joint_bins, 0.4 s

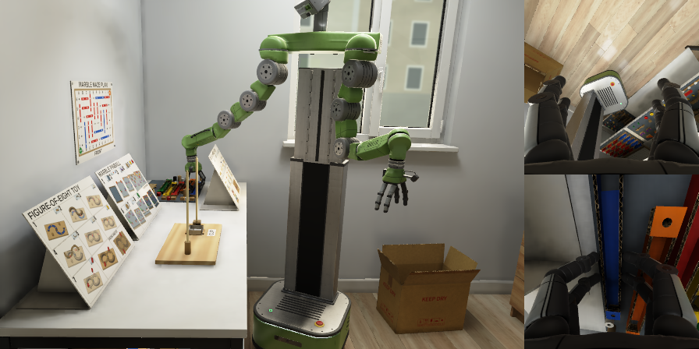R joints 98 37 5 25 21 -88 -7, -9 -673 789, -6 12 -99, 43 -89 -13, 33, tips 18 -25 147, 18 24 146, -18 24 146, -18 -25 147. L joints 50 -25 24 112 123 144 -131, 246 398 923, 0 0 -100, 91 -41 0, 126, tips 18 74 147, 18 -74 147, -18 -74 147, -18 74 147. Torso joints 835. Base. Camera 1772 505 1350, -89 -39 -22, -41 91 4

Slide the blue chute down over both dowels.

128 127 129 129 128 127 128 61 128 131 128 128 126 129 128 126 129 128 131 129 128 128 128 128 128 128 128 255 128 128 128 128 128 128 128 128 128 128 128 128 128 128 128 128
